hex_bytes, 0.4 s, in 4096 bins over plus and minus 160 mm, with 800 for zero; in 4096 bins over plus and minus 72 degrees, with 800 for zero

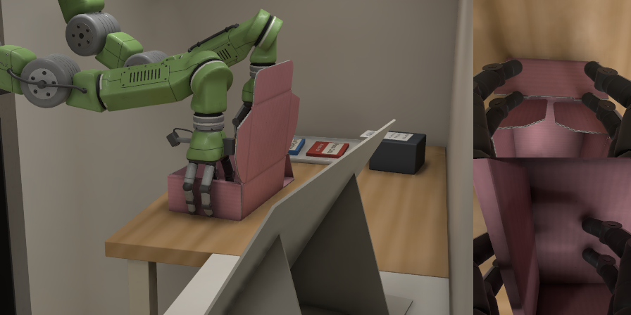R -52 446 1351, 1 100 -1, 40 1 92, 60, tips 19 -38 147, 18 38 147, -18 41 147, -18 -38 147. L 62 381 1609, 1 100 6, 93 1 -38, 61, tips 19 40 147, 18 -38 147, -18 -39 146, -18 42 146. Base. Camera 464, 0 25 97, 100 0 0

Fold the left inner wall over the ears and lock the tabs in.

7FE8078018008008006E38008008008008008008007D87F58008008008DD7E07868DC7185526BF8008008008007F3807800885823800764821800800800
